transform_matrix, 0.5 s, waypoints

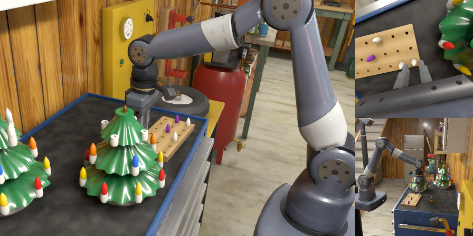R 532 86 62, 0 1 -100, -17 98 1, 25. Base. Camera 89 762 529, 40 -79 -46, -87 -49 9
matrix: -0.985 -0.174 0.001 0.532 -0.174 0.985 0.012 0.086 -0.003 0.011 -1.000 0.062; gripper: 0.025
base: 0.000 0.000 0.000

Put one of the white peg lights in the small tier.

matrix: -0.985 -0.173 0.002 0.535 -0.173 0.985 0.011 0.087 -0.004 0.010 -1.000 0.036
